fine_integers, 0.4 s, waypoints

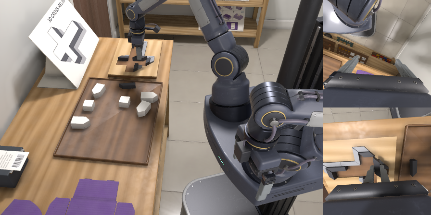R 323 -582 82, 0 1 -100, 32 95 1, 16. L 230 278 296, 0 0 -100, 0 100 0, 110. Base. Camera 534 646 930, -18 -70 -69, -97 26 -1
32300,-58240,8210,5026,31007,117,1622,22993,27844,29635,-1,-31397,-10,11000,0,0,0

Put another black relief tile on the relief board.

29951,-63035,7367,5492,30948,79,921,22997,27850,29634,-1,-31400,-16,11000,8,-30,-1
